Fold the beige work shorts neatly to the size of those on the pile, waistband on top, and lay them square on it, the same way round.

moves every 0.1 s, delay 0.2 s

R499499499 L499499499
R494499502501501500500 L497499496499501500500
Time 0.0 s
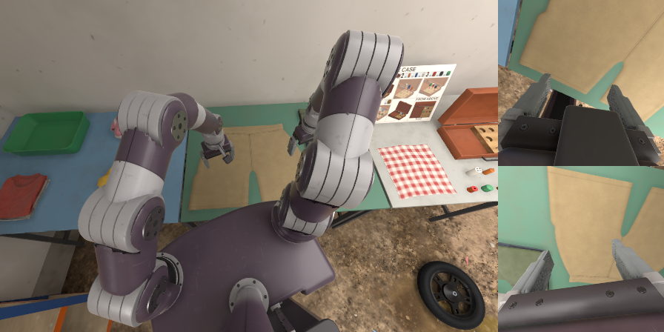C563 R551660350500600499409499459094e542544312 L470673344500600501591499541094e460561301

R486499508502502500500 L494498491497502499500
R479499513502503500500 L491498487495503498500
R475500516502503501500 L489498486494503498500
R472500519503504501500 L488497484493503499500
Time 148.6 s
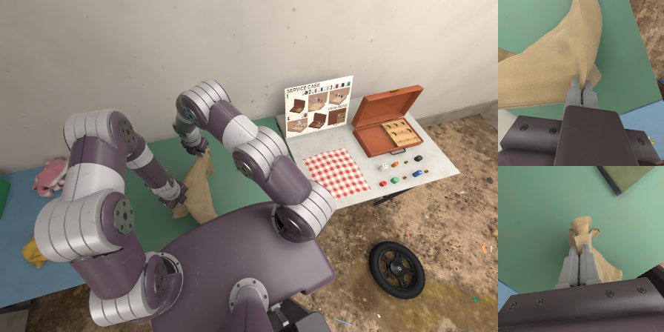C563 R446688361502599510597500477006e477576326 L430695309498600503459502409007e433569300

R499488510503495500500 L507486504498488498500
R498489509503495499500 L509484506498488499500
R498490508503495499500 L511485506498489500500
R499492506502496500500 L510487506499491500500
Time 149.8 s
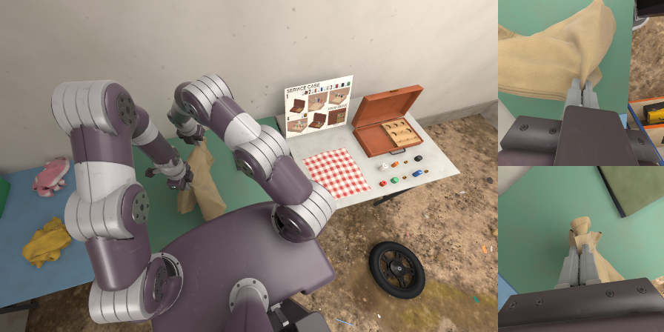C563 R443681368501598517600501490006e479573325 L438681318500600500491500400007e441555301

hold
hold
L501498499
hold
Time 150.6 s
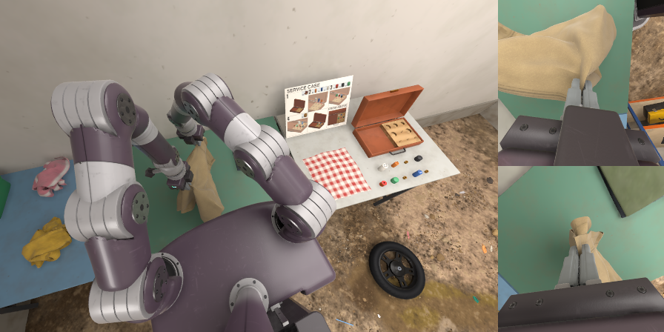C563 R443681368501598517600501490006e479573325 L439681318500600500490500400007e441555301

hold
hold
hold
hold
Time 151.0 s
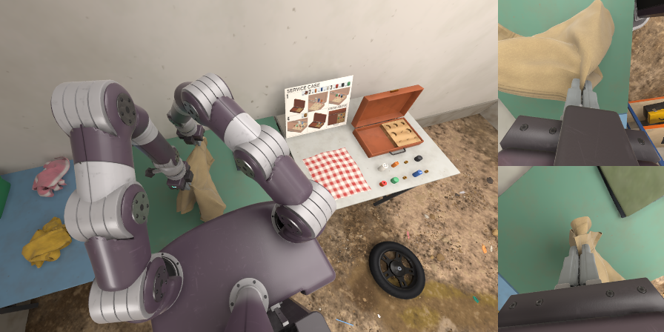C563 R443681368501598517600501490006e479573325 L439681318500600500490500400007e441555301

hold
hold
hold
hold
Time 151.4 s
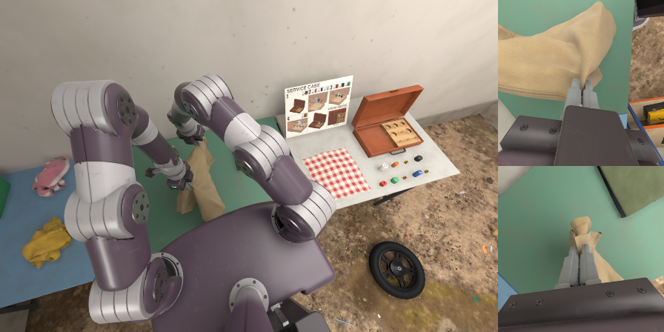C563 R443681368501598517600501490006e479573325 L439681318500600500490500400007e441555301

hold
hold
hold
hold
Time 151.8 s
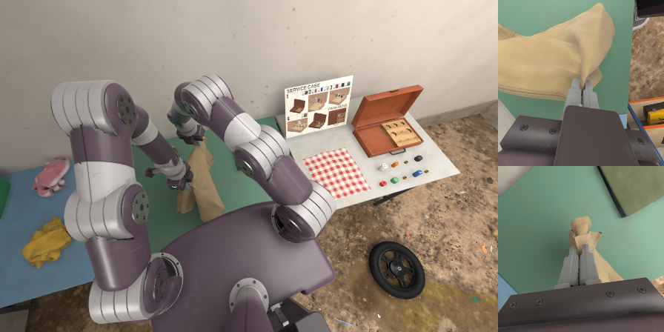C563 R443681368501598517600501490006e479573325 L439681318500600500490500400007e441555301

hold
hold
hold
hold
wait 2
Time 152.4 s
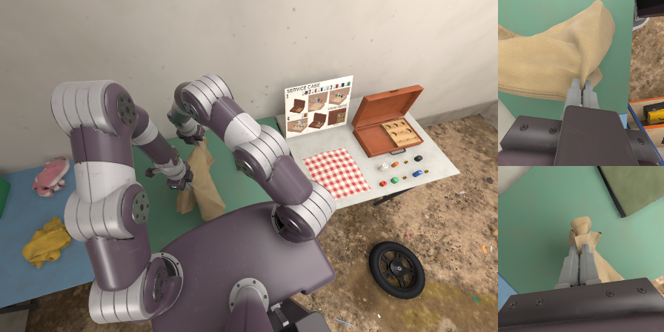C563 R443681368501598517600501490006e479573325 L439681318500600500490500400007e441555301

hold
hold
hold
R505499499498502500500 L500498500500502501500
R510499500497505501500 L498498502500505501500
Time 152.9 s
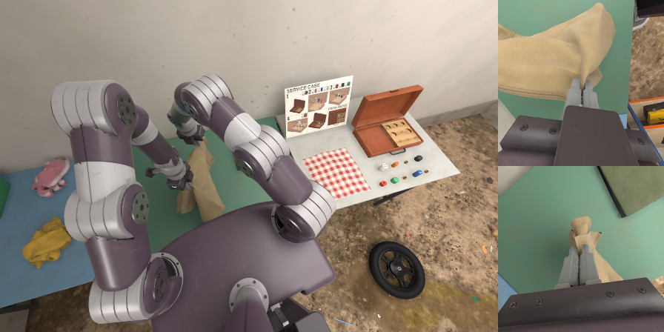C563 R443681368501599517599500490006e479573325 L438681318500600500490500401007e441555301

R512500500496507502500 L498497503500506501500
R513501500496508502500 L498496502499507501500
R513501499495508502500 L498496503499507501500
R513501499495509502500 L497496503499508501500
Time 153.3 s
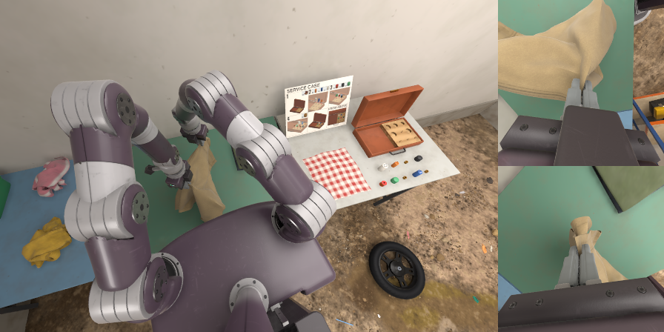C563 R448681369501599512598502481006e481572328 L437680320498600499481499402007e441555300

R514501498495510503500 L496496503499509501500
R514502498494510503500 L496496504499509501500
R513502497493511503500 L497495504499509502500
R513503497493511503500 L496494504499510502500
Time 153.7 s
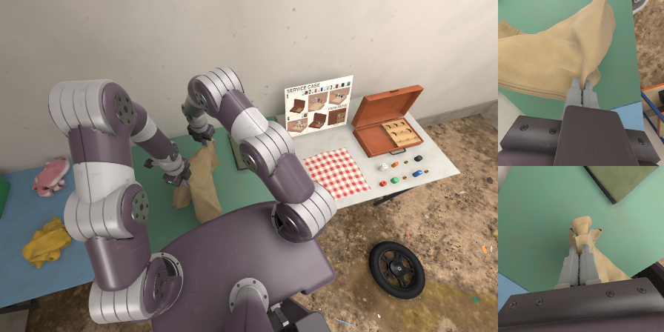C563 R454682368497600502593503464006e485572331 L435678322496600498467497406007e440555300

R512503495494512503500 L496494505499511502500
R511503494493512503500 L496494505499511502500
R510503493493512503500 L495493505499511501500
R509504492493512503500 L495493505499511501500
